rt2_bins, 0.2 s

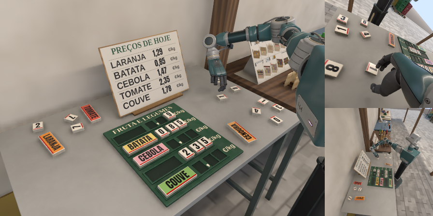R 271 -499 938, -7 -2 -100, -35 94 0, 45, tips 15 17 124, 24 77 125, 6 77 125, -10 40 66, -22 39 60. Base. Camera 450 584 1536, 8 -81 -58, -99 -12 3

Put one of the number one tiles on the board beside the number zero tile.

0 120 84 127 127 129 116 133 128 128 128 128 128 128 128 128 128 128 128 128 128 128 128 128 128 128
